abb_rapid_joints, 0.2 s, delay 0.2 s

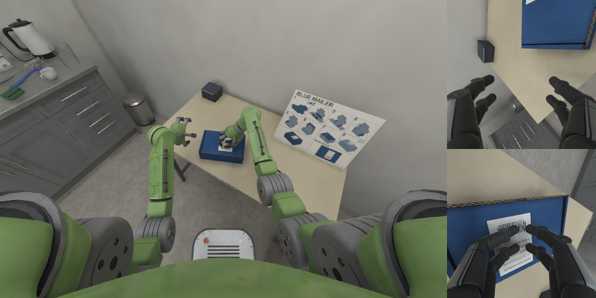R joints -9 13 34 56 62 -114 -28, 580 -8 895, 7 43 -90, 17 88 44, 11, tips 18 -12 146, 18 15 147, -18 15 147, -18 -11 146. L joints 3 -22 53 83 32 -82 12, 602 193 973, 70 -9 -71, -70 11 -71, 92, tips 18 54 147, 18 -54 147, -18 -54 147, -18 54 147. Torso joints 755. Base. Head 0 57. Camera 98 0 1589, 54 0 -84, 0 -100 0
T_ROB_R: MoveAbsJ [-9.5,12.6,34.2,55.8,62.3,-114.2,-28.3], vmax, fine, tool0;
T_ROB_R: g_MoveTo 10.5;
T_ROB_R: Set_thumb [18.4,-11.9,145.7];
T_ROB_R: Set_index [18.4,14.7,146.8];
T_ROB_R: Set_middle [-18.4,14.5,146.5];
T_ROB_R: Set_ring [-18.4,-11.3,145.6];
T_ROB_L: MoveAbsJ [3.1,-22.1,52.7,83.3,31.6,-82.3,12.3], vmax, fine, tool0;
T_ROB_L: g_MoveTo 91.8;
T_ROB_L: Set_thumb [18.2,53.9,146.9];
T_ROB_L: Set_index [18.4,-53.9,147.0];
T_ROB_L: Set_middle [-18.4,-53.6,146.9];
T_ROB_L: Set_ring [-18.4,53.7,146.8];
Set_torso [755.3];
Set_base [0.0,0.0,0.0];
Set_head [-0.1,57.4];

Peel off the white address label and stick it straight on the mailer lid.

T_ROB_R: MoveAbsJ [-9.6,11.9,35.7,56.4,63.4,-116.6,-28.4], vmax, fine, tool0;
T_ROB_R: g_MoveTo 43.3;
T_ROB_R: Set_thumb [18.4,-39.7,148.9];
T_ROB_R: Set_index [18.4,24.7,146.8];
T_ROB_R: Set_middle [-18.4,25.5,146.5];
T_ROB_R: Set_ring [-18.4,-41.0,148.9];
T_ROB_L: MoveAbsJ [3.0,-22.0,52.7,83.2,31.5,-82.4,12.4], vmax, fine, tool0;
T_ROB_L: g_MoveTo 92.1;
T_ROB_L: Set_thumb [18.2,54.1,146.9];
T_ROB_L: Set_index [18.4,-54.3,146.9];
T_ROB_L: Set_middle [-18.4,-54.0,146.9];
T_ROB_L: Set_ring [-18.4,54.1,146.8];
